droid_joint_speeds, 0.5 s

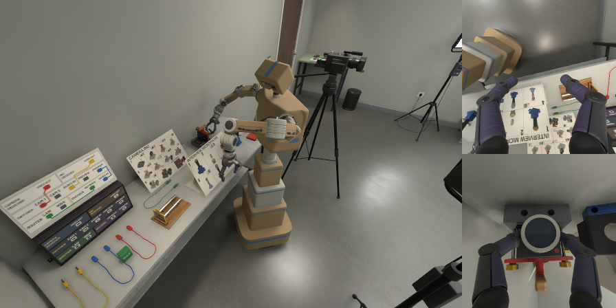R joints 29 70 -59 69 -26 29 -40, 423 -461 935, 53 51 -68, -64 76 7, 46, tips 0 -30 145, 0 32 146. L joints 135 43 -133 93 -79 30 -15, 398 395 1198, 0 0 -100, 83 55 0, 73, tips 0 45 146, 0 -45 147. Torso joints 651. Base. Camera 558 1231 2033, -15 -76 -63, -98 20 0

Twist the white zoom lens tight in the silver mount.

[0.24, -0.14, -0.13, -0.38, -0.30, 0.30, -0.04, 0.75, 0.000, 0.000, 0.000, 0.000, 0.000, 0.000, 0.01, 0.01, 0.00, 0.01, 0.00, 0.00, 0.01, 0.41, 0.000, 0.000, 0.000, 0.000, 0.000, 0.000, 0.000, 0.000, 0.000, 0.000]
